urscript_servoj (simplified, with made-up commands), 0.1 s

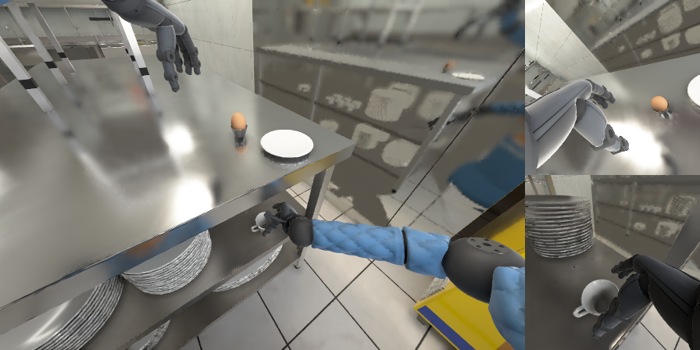R joints 87 13 -104 85 18 -52 129, 654 61 74, 12 53 -84, 97 -22 0, 96, tips 17 -13 122, 29 106 123, 6 107 125, -18 107 121. L joints 145 50 -93 96 81 -82 49, 666 276 539, 14 1 -99, -99 -5 -14, 74, tips 17 -1 123, 28 -92 125, 6 -92 125, -17 -92 121. Torso joints 109. Camera 261 18 632, 74 15 -65, 20 -98 0
right: servoj([1.5249, 0.2349, -1.8086, 1.4888, 0.3056, -0.8996, 2.2495])
right: rq_move(0)
right: set_thumb([0.017, -0.013, 0.122])
right: set_index([0.029, 0.106, 0.123])
right: set_middle([0.006, 0.107, 0.125])
right: set_ring([-0.018, 0.107, 0.121])
left: servoj([2.5310, 0.8709, -1.6202, 1.6724, 1.4149, -1.4306, 0.8560])
left: rq_move(59)
left: set_thumb([0.017, -0.001, 0.123])
left: set_index([0.028, -0.092, 0.125])
left: set_middle([0.006, -0.092, 0.125])
left: set_ring([-0.017, -0.092, 0.121])
set_torso([0.109])

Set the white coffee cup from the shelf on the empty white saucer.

right: servoj([1.5040, 0.1774, -1.8246, 1.3932, 0.2971, -0.8499, 2.2519])
right: set_index([0.029, 0.106, 0.124])
left: servoj([2.5294, 0.8712, -1.6209, 1.6730, 1.4144, -1.4292, 0.8566])
left: rq_move(58)
left: set_ring([-0.016, -0.092, 0.121])
